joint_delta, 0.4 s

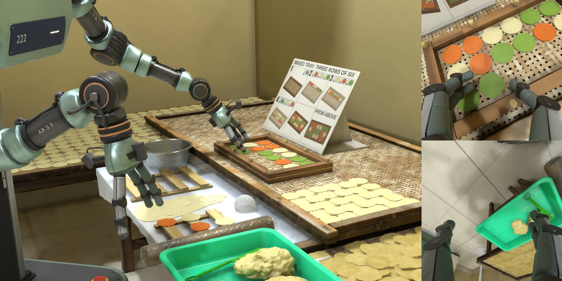R joints 3 6 117 7 -108 -87, 452 -259 229, 20 0 -98, 0 100 0, 126, tips 0 -75 146, 12 74 147, -12 74 147. L joints -13 52 66 59 -29 79, 429 663 101, 53 21 -82, 20 -97 -12, 62, tips 0 40 146, 12 -39 146, -12 -39 147. Torso joints 497. Base. Camera 885 -1208 653, -28 92 -27, 96 28 -5

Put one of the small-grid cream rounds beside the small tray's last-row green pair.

Rm500500500 L382580671405499711501t500500500i500500500
